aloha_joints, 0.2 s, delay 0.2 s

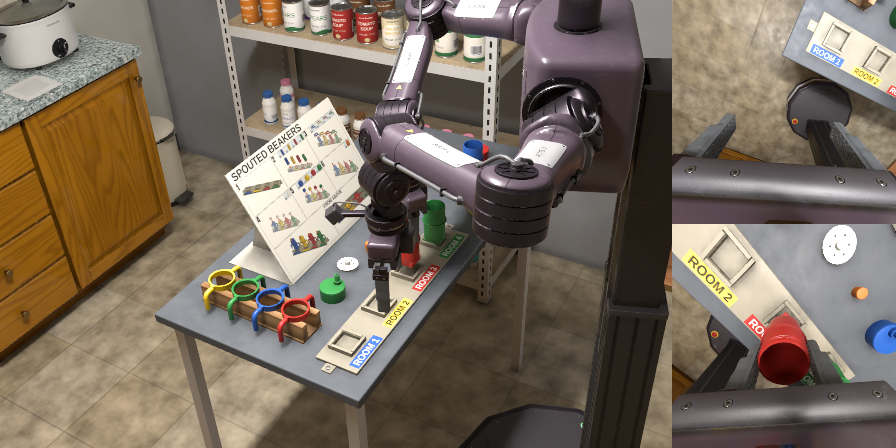R joints 88 24 -116 108 -65 -10 137, 374 -72 128, 0 0 -100, 57 -82 0, 51. L joints 143 75 -141 133 -83 9 142, 342 312 298, 0 0 -100, 0 -100 0, 110. Torso joints 892. Base. Camera 128 1355 1183, 23 -78 -58, -97 -22 -8
[2.501, 1.316, -2.459, 2.320, -1.449, 0.165, 2.487, 1.00, 1.531, 0.427, -2.017, 1.893, -1.136, -0.178, 2.395, 0.47, 0.892, 0.000, 0.000, 0.000]

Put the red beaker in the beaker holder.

[2.500, 1.316, -2.459, 2.319, -1.449, 0.165, 2.487, 1.00, 1.497, 0.411, -2.037, 1.859, -1.111, -0.213, 2.369, 0.41, 0.892, 0.000, 0.000, 0.000]
